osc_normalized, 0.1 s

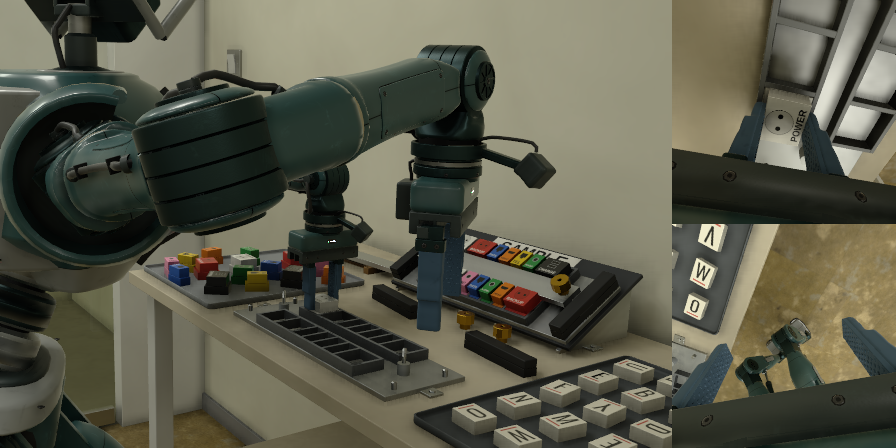R 370 -345 212, 0 0 -100, -52 -86 0, 110. L 392 239 38, 0 2 -100, -94 -34 0, 36. Base. Camera 79 -1062 435, 24 95 -19, 97 -24 3

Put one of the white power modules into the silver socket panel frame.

[0.000, 0.000, 0.000, 0.000, 0.000, 0.000, -1.00, 0.004, 0.003, -0.002, -0.009, -0.001, 0.003, 0.15, 0.000, 0.000, 0.000]
